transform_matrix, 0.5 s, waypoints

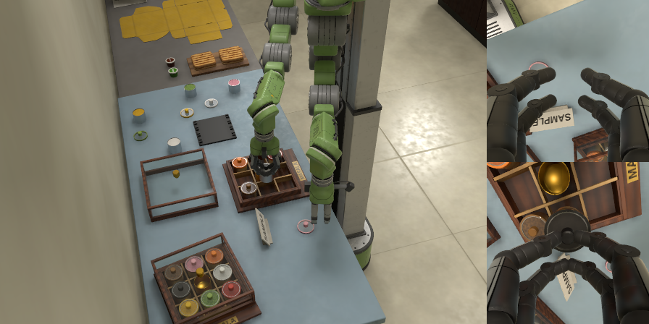R 320 318 144, 0 0 -100, -95 30 0, 9, tips 18 -12 145, 18 12 145, -18 5 143, -18 -5 143. L 220 560 157, 0 0 -100, 35 94 0, 28, tips 19 22 147, 18 -22 147, -18 -21 147, -18 21 147. Base. Camera 619 1526 1408, -13 -70 -70, -97 25 -7
right matrix: -0.304 -0.953 0.001 0.320 -0.953 0.304 -0.004 0.318 0.004 -0.003 -1.000 0.144; gripper: 0.009; thumb: 0.018 -0.012 0.145; index: 0.018 0.012 0.145; middle: -0.018 0.005 0.143; ring: -0.018 -0.005 0.143
left matrix: -0.939 0.345 0.003 0.220 0.345 0.939 -0.005 0.560 -0.004 -0.003 -1.000 0.157; gripper: 0.028; thumb: 0.019 0.022 0.147; index: 0.018 -0.022 0.147; middle: -0.018 -0.021 0.147; ring: -0.018 0.021 0.147
base: 0.000 0.000 0.000

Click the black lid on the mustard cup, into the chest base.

right matrix: -0.304 -0.953 -0.008 0.319 -0.953 0.304 -0.002 0.319 0.005 0.007 -1.000 0.100; gripper: 0.000; thumb: 0.018 0.018 0.127; index: 0.018 -0.030 0.115; middle: -0.018 -0.029 0.116; ring: -0.018 0.030 0.117
left matrix: -0.938 0.345 0.003 0.220 0.345 0.939 -0.003 0.559 -0.004 -0.002 -1.000 0.157; gripper: 0.027; middle: -0.018 -0.022 0.147; ring: -0.018 0.022 0.147
